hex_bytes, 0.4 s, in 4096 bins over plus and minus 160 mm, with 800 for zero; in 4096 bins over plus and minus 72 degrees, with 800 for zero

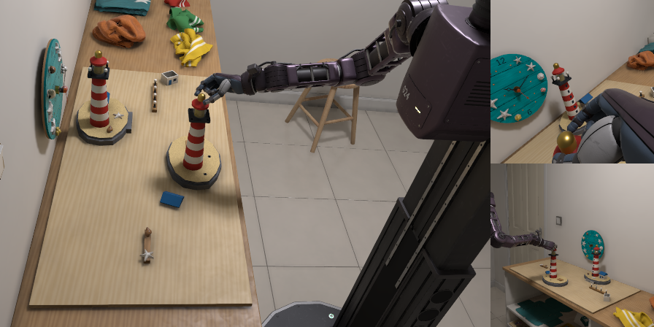R 14 757 1147, -69 53 -50, -59 0 81, 16, tips 13 19 104, 13 60 105, 5 36 62, -8 33 55, -18 33 50. Base. Camera 1032, 11 64 76, 99 -17 0

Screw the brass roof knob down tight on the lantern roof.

7FF8097F88608027C4CD8800800800800800800800800800800800800800800800800800800
